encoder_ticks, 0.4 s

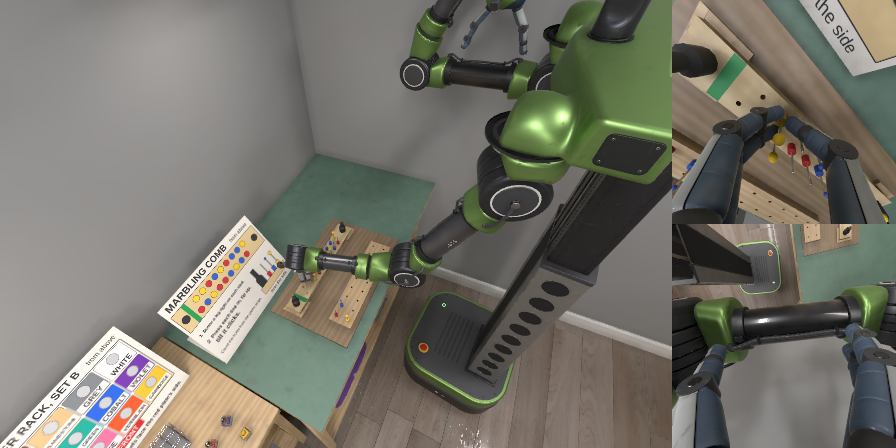R joints 0 78 130 0 112 0, 260 -219 1526, 0 0 -100, 100 0 0, 126, tips 0 -75 146, 12 74 147, -12 74 147. L joints 20 20 68 37 -73 110, 610 344 860, 0 0 -100, 72 -70 0, 1, tips 0 10 145, 12 -8 147, -12 -9 146. Torso joints 726. Base. Camera 77 759 1898, 42 -50 -76, -83 -55 -9
2044,2941,3526,2046,3319,2051,126,0,-75,146,12,74,147,-12,74,147,2273,2279,2827,2471,1222,3298,1,0,10,145,12,-8,147,-12,-9,146,726,0,0,2048

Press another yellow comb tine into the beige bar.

2044,2941,3526,2046,3319,2051,126,0,-75,146,12,74,147,-12,74,147,2273,2282,2809,2474,1235,3288,0,0,6,144,12,-5,145,-12,-6,145,726,0,0,2048
